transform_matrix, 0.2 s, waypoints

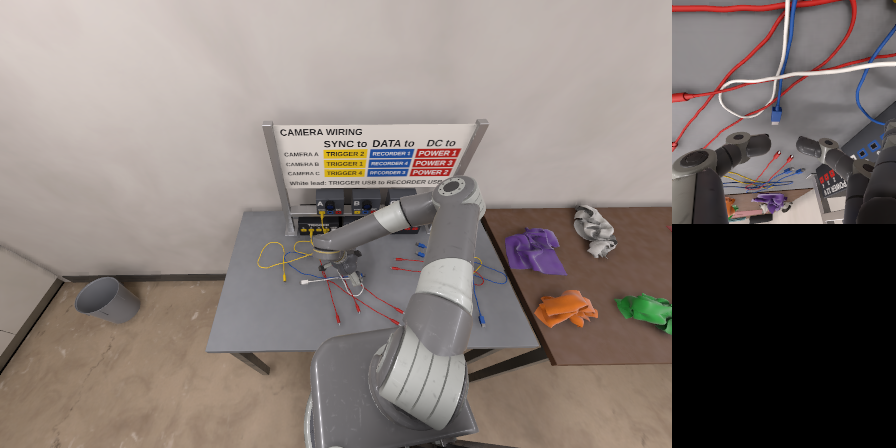R 493 -9 68, 14 -43 -89, 99 6 13, 29, tips 0 -28 158, 30 125 157, 0 25 160, -30 125 157. Base. Camera 15 146 989, 61 -9 -79, -14 -99 0
matrix: 0.002 0.990 0.144 0.493 0.899 0.061 -0.434 -0.009 -0.438 0.130 -0.889 0.068; gripper: 0.029; thumb: 0.000 -0.028 0.158; index: 0.030 0.125 0.157; middle: 0.000 0.025 0.160; ring: -0.030 0.125 0.157
base: 0.000 0.000 0.000

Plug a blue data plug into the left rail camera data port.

matrix: 0.025 0.991 0.132 0.493 0.899 0.035 -0.437 -0.009 -0.438 0.130 -0.889 0.050; gripper: 0.030; index: 0.030 0.124 0.156
